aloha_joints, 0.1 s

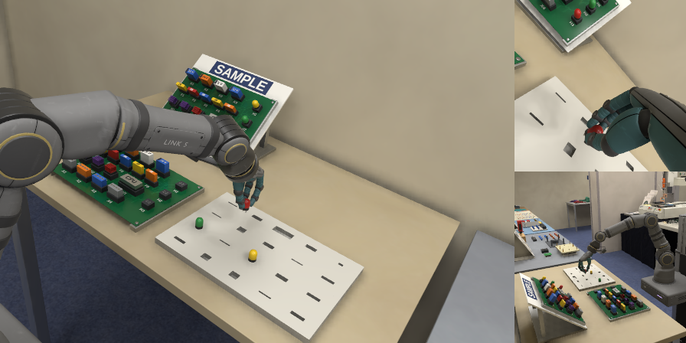R joints 22 16 8 94 12 33 -23, 564 -96 64, 2 -1 -100, 100 -1 2, 6, tips 13 30 104, 21 47 105, 5 51 105. Torso joints 428. Base. Camera -52 -471 581, 74 43 -52, 57 -81 14
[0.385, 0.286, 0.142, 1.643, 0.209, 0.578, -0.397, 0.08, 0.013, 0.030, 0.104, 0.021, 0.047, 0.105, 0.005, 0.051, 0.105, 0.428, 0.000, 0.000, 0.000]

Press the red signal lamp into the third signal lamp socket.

[0.245, 0.137, 0.141, 1.832, 0.094, 0.517, -0.175, 0.00, 0.015, 0.048, 0.097, 0.018, 0.038, 0.102, 0.005, 0.040, 0.100, 0.428, 0.000, 0.000, 0.000]
